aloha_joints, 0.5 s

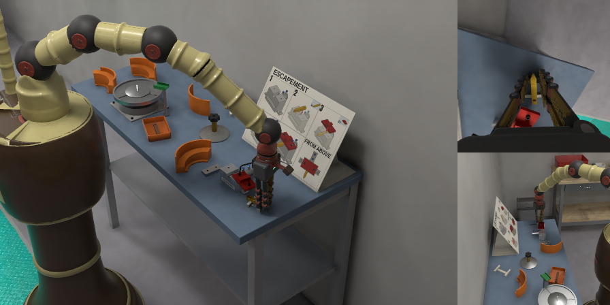R joints 46 60 22 51 0 47 -161, 559 -539 34, 0 1 -100, -91 -42 0, 26. Torso joints 390. Base. Camera -356 -1879 1380, 41 71 -58, 86 -51 -1
[0.798, 1.039, 0.382, 0.898, 0.006, 0.826, -2.804, 0.20, 0.390, 0.000, 0.000, 0.000]

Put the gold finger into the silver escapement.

[0.799, 1.040, 0.383, 0.899, 0.006, 0.821, -2.804, 0.00, 0.389, 0.000, 0.000, 0.000]
